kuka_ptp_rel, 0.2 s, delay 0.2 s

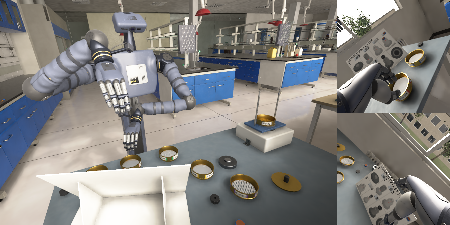R joints 82 50 -55 109 -116 97 -132, 556 -234 402, 0 0 -100, 100 0 0, 96, tips 15 -12 123, 21 106 124, 4 106 125, -13 107 122, -28 104 102. L joints 47 6 -103 112 -9 -75 77, 332 -172 83, 25 -21 -94, -72 61 -33, 24, tips 15 -27 125, 21 -66 125, 4 -67 125, -13 -67 121, -27 -69 109. Torso joints 723. Base. Camera 1094 -362 574, -80 47 -38, 52 85 -5

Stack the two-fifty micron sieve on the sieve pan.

L: PTP_REL {A1 -1.74, A2 0.54, A3 -0.98, A4 -3.09, A5 -2.42, A6 3.08, A7 1.10}
L: GRIP(24.4)
